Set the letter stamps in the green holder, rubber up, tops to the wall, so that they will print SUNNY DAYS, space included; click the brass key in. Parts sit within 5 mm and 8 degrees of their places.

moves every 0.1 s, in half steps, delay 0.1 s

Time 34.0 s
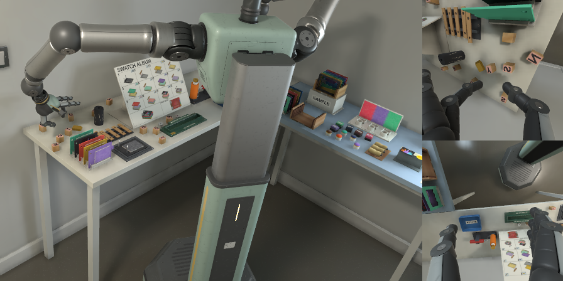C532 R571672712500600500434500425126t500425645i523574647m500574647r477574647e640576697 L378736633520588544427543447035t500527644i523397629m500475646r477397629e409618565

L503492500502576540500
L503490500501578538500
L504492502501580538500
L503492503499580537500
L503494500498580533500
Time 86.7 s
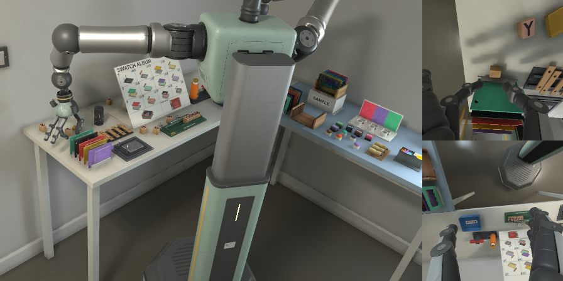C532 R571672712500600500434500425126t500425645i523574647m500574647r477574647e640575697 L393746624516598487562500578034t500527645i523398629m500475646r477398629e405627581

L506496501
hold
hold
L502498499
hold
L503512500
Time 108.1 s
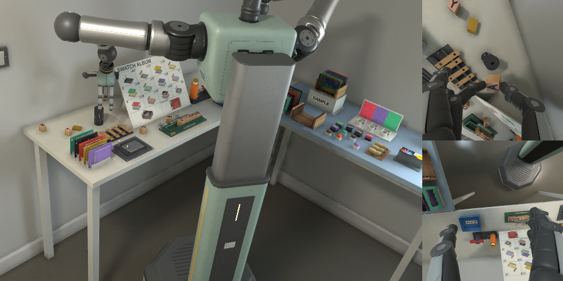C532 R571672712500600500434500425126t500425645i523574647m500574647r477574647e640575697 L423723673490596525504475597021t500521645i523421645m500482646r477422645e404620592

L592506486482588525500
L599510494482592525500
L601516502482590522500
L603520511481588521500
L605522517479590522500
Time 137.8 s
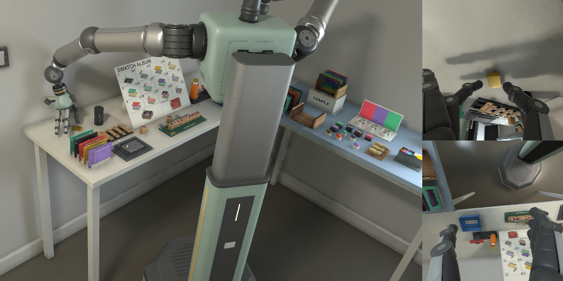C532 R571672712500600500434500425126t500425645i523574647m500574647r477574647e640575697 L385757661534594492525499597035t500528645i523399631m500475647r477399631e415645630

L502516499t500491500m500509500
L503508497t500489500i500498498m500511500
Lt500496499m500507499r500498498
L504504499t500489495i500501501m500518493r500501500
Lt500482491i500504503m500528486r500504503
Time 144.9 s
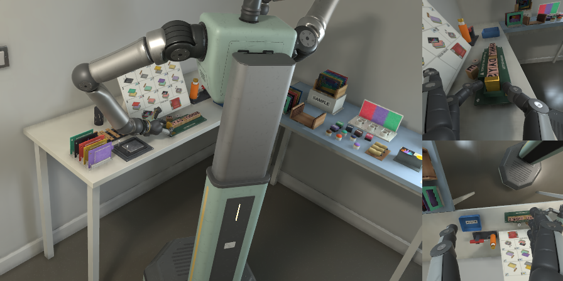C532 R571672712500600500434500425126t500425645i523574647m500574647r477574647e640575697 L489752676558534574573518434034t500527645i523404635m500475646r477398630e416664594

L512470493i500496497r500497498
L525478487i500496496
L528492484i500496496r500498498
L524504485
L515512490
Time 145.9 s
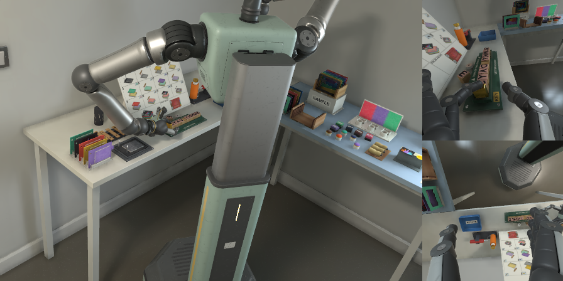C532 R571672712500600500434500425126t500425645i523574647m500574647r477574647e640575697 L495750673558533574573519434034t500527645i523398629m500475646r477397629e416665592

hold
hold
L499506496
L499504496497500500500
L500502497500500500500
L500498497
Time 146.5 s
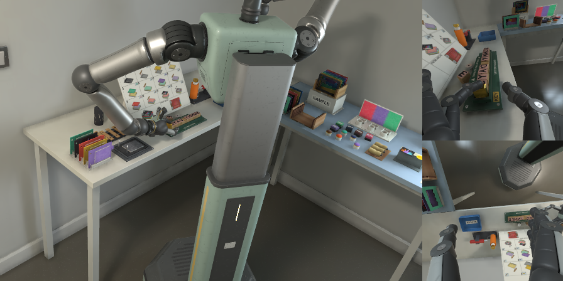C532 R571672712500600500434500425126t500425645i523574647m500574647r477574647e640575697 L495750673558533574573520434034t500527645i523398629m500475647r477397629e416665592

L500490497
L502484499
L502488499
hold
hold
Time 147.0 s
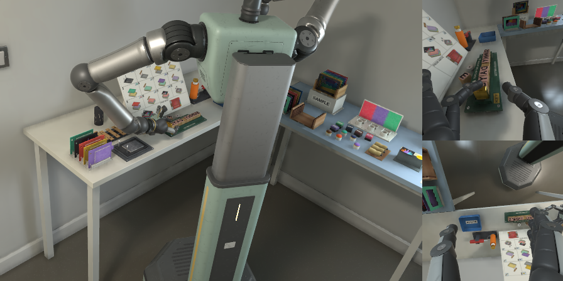C532 R571672712500600500434500425126t500425645i523574647m500574647r477574647e640575697 L495748673558533574573519434034t500527645i523398629m500474647r477397629e415664591

L500502500
L500506500
L500508500
L500510497
L500512497e503506510
L500510497
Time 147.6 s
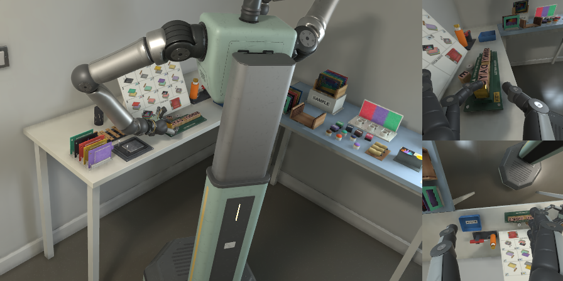C532 R571672712500600500434500425126t500425645i523574647m500574647r477574647e640575697 L495750673558533574573519434035t500527645i523398629m500474647r477397629e416665593

L499510496m500500499
hold
Lm500501499
Lm500502500
hold
L497506497497500500500
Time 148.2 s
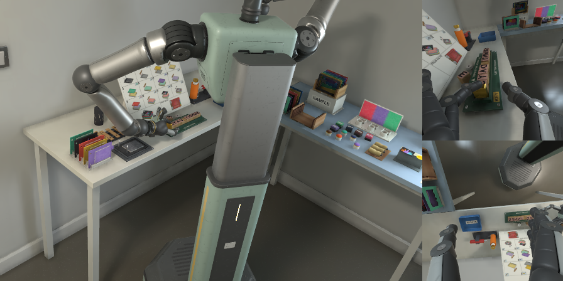C532 R571672712500600500434500425126t500425645i523574647m500574647r477574647e640575697 L495750673558532575573520434035t500527645i523398629m500474646r477397629e417665593

L499504496m500502500
L500502497500500500500
L500498497m500503500
L500490497
L500484497
L502488499m500501500
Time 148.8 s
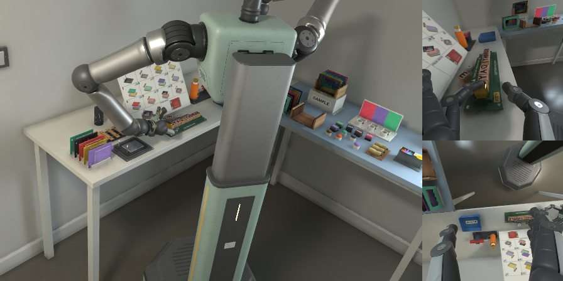C532 R571672712500600500434500425126t500425645i523574647m500574647r477574647e640575697 L495748673558532575573520434033t500527645i523398629m500476646r477397629e416664592

Lm500499500
hold
L502498499
Lm500499500
hold
L496490495
L487476490
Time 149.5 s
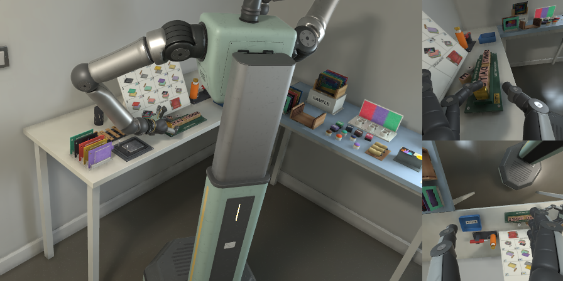C532 R571672712500600500434500425126t500425645i523574647m500574647r477574647e640575697 L495747673558532575573520434034t500527645i523398629m500475647r477397629e415663592

L469460479
L449450467
L436446457
L432446452500502500500
L439460457
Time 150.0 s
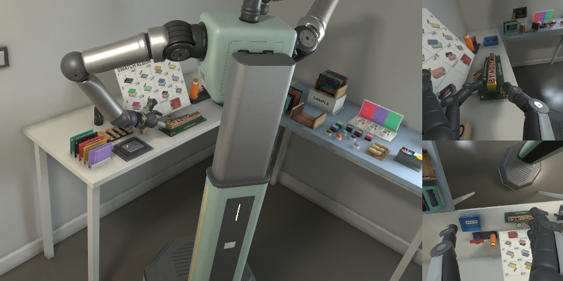C532 R571672712500600500434500425126t500425645i523574647m500574647r477574647e640575697 L478733663558532575573520434034t500527645i523398629m500475647r477397629e409646580

L450482468
L471496480
L490500490
hold
L502500499
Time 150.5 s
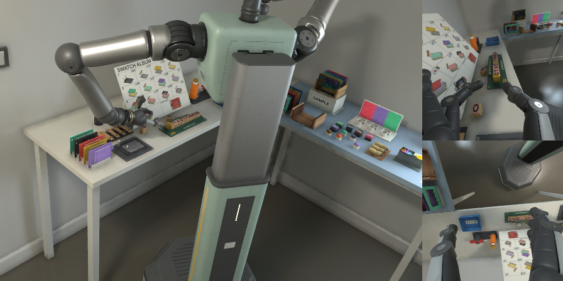C532 R571672712500600500434500425126t500425645i523574647m500574647r477574647e640575697 L473732659559532574573520434034t500527645i523398629m500475647r477397629e408641576

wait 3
L503500500
hold
hold
L503498497
hold
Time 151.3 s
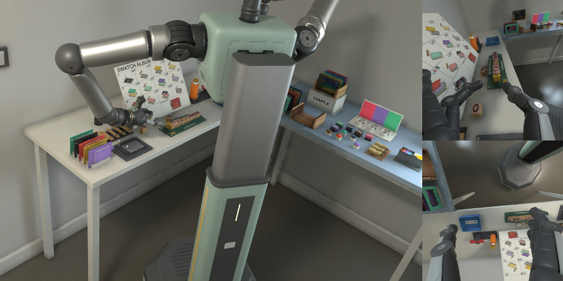C532 R571672712500600500434500425126t500425645i523574647m500574647r477574647e640575697 L473733659559532574573520434034t500527645i523398629m500475647r477397629e408641576

hold
hold
hold
hold
hold
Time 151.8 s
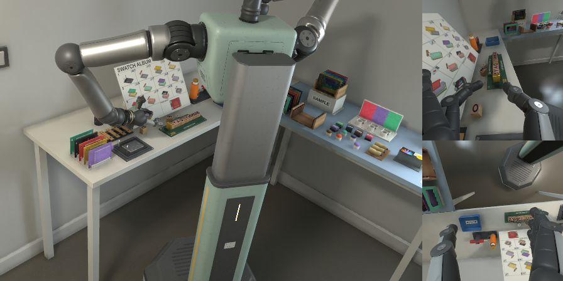C532 R571672712500600500434500425126t500425645i523574647m500574647r477574647e640575697 L473733659559532574573520434034t500527645i523398629m500475647r477397629e408641576

hold
hold
hold
hold
hold
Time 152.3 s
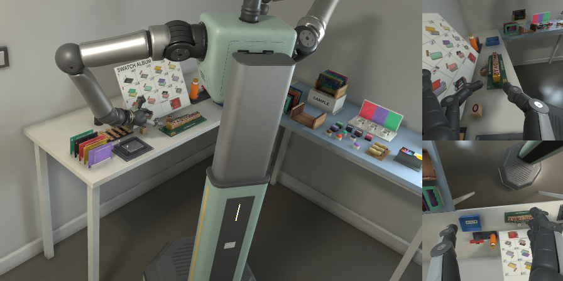C532 R571672712500600500434500425126t500425645i523574647m500574647r477574647e640575697 L473733659559532574573520434034t500527645i523398629m500475647r477397629e408641576

done
